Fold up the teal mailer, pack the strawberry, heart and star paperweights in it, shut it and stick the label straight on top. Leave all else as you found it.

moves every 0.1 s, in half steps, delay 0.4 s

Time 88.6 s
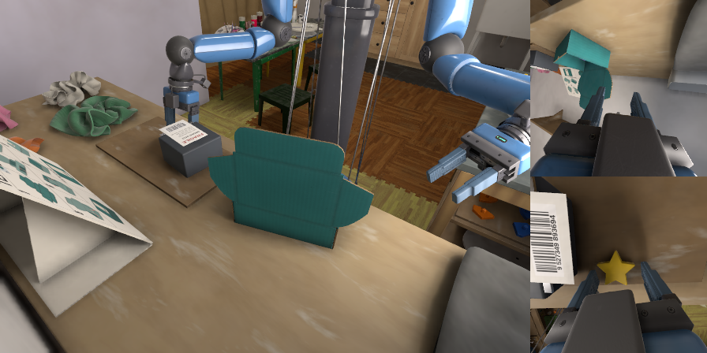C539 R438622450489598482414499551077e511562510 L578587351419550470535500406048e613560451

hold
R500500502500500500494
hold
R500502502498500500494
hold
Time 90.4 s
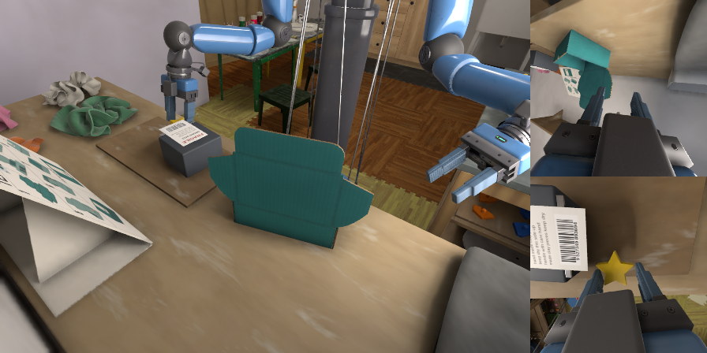C539 R438610450489598482414500551059e511563510 L578587351419550470535500406048e613560451

R559504382494488501500
R561506380492488501500
R563506382491488503500
R566506385493488503500
R577504392496488501500
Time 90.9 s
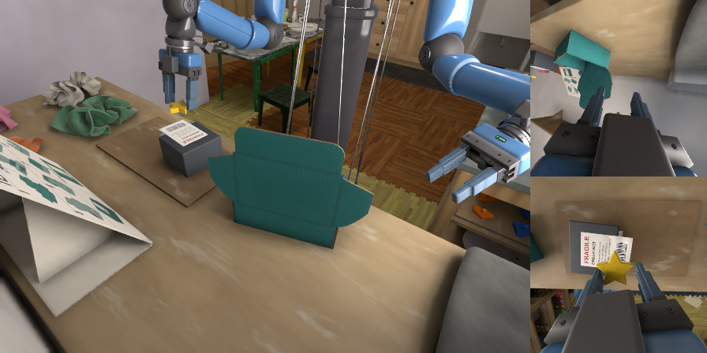C539 R447591430489597479411499545059e504563503 L578587351419550470535500406048e613560451

R590504404496490499500
R605506423500494498500
R618506441502496498500
R626506457505498497500
R627506465507500497500
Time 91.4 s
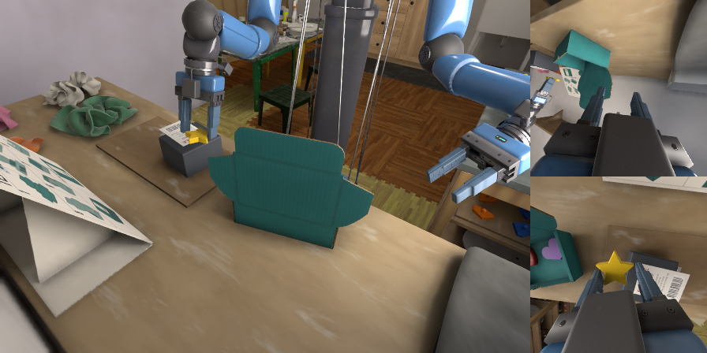C539 R465593399489596474406499535059e500561489 L578587351419550470535500406048e613560451

R628510467507500497500
R618516470507498497500
R584530481505498497500
R544542493
R516532498
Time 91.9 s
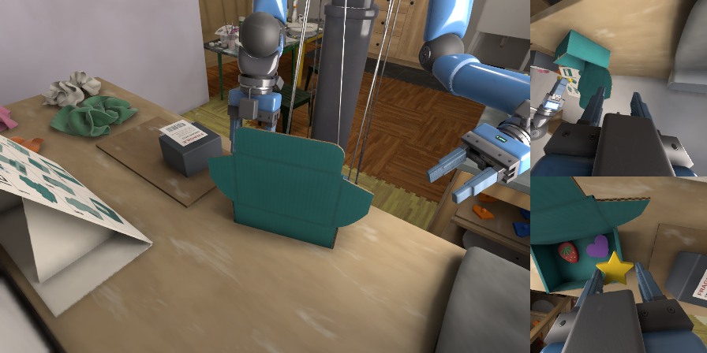C539 R497594382491597477405499532059e506558477 L578587351419550470535500406048e613560451

hold
hold
hold
R502526502
R502552502
